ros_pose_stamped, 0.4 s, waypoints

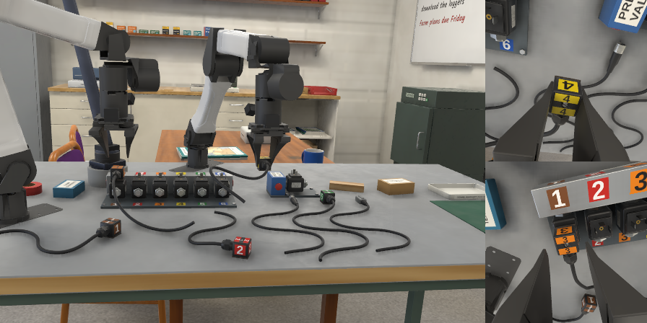R 128 -79 112, -1 1 -100, 75 66 0, 41. L 410 99 105, 6 -3 -100, 75 66 2, 27. Camera 904 -769 331, -52 82 -22, 84 54 4
right_pose: {position: {x: 0.1281, y: -0.0787, z: 0.1121}, orientation: {x: -0.413, y: -0.911, z: -0.003, w: 0.006}}
right_gripper: {position: 0.0411}
left_pose: {position: {x: 0.4099, y: 0.0987, z: 0.1054}, orientation: {x: 0.415, y: 0.909, z: -0.003, w: 0.035}}
left_gripper: {position: 0.0273}

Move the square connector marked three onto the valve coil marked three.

right_pose: {position: {x: 0.1312, y: -0.0821, z: 0.0685}, orientation: {x: -0.420, y: -0.908, z: -0.003, w: -0.001}}
left_gripper: {position: 0.0173}
